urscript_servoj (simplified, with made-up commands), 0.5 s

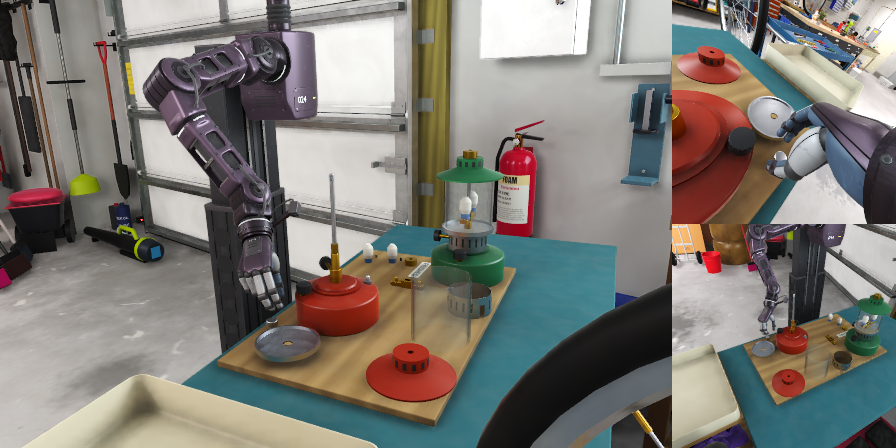R joints 21 85 -73 92 12 -36 142, 352 -537 892, 27 10 -96, 35 -94 0, 34, tips 13 16 104, 20 62 105, 5 63 105, -8 34 55, -18 33 50. Torso joints 802. Base. Camera 862 -1261 1281, -45 85 -28, 89 46 -4
servoj([0.3738, 1.4863, -1.2803, 1.6007, 0.2059, -0.6314, 2.4861])
rq_move(149)
set_thumb([0.013, 0.016, 0.104])
set_index([0.020, 0.062, 0.105])
set_middle([0.005, 0.063, 0.105])
set_ring([-0.008, 0.034, 0.055])
set_little([-0.018, 0.033, 0.050])
set_torso([0.802])
set_base([0.000, 0.000, 0.0000])

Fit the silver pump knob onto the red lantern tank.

servoj([0.2742, 1.4600, -1.2754, 1.5556, 0.0030, -0.6539, 2.9058])
set_middle([0.005, 0.062, 0.105])
set_ring([-0.008, 0.034, 0.056])
set_little([-0.017, 0.033, 0.050])
set_base([0.000, 0.000, -0.0001])
